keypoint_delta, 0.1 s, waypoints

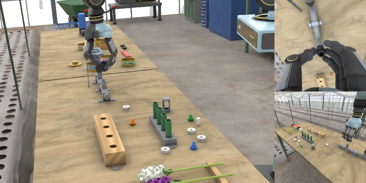R -168 454 1700, 6 100 0, 100 -6 -2, 24, tips 0 -23 175, 30 19 177, 0 25 178, -30 19 177. Camera 604, -2 33 95, 100 5 0

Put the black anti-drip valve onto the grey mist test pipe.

R495515505514499500486501500t500505499i500500499m500492498r500500499
